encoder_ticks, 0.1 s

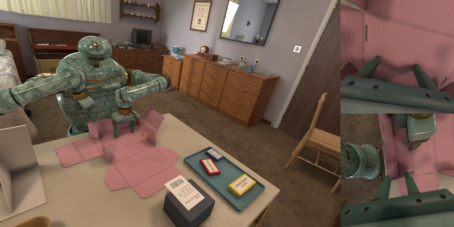R joints 115 48 -66 124 -107 112 -52, 466 -132 111, -1 32 -95, 100 9 2, 35. L joints 125 13 -97 98 -111 102 -128, 526 4 15, 0 0 -100, 1 -100 0, 86. Torso joints 92. Base. Camera 1230 -381 550, -64 63 -45, 65 75 13
3353,2595,1293,3457,830,3322,1454,35,3467,2199,949,3162,782,3210,595,86,92,0,0,2048

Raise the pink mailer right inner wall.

3405,2606,1240,3374,838,3369,1184,42,3458,2198,943,3161,777,3204,597,86,91,0,0,2048
